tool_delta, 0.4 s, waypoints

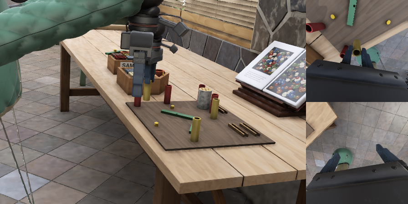R -12 234 867, 0 100 0, -1 0 -100, 110. L 21 387 1509, 0 100 0, -43 0 -90, 27. Camera 1310, 3 30 95, 100 -9 0

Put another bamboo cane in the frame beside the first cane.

R500500499500500500500 L464427455500500500494
